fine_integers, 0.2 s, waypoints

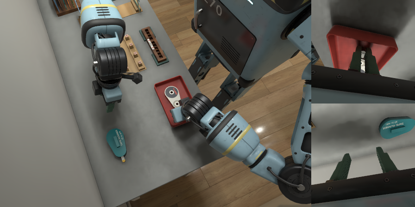R 500 -29 138, 26 -4 -97, 15 99 0, 58. L 274 108 22, -5 -33 -94, 98 -18 1, 9. Base. Camera 530 330 856, -21 -34 -92, -85 53 0
49990,-2894,13783,2234,28713,-222,5770,27367,10811,2183,22292,18490,-3738,947,0,0,0

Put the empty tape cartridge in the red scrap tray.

49985,-2898,13760,2236,28716,-222,5770,27379,10810,2209,22292,18485,-3742,2847,-10,1,0
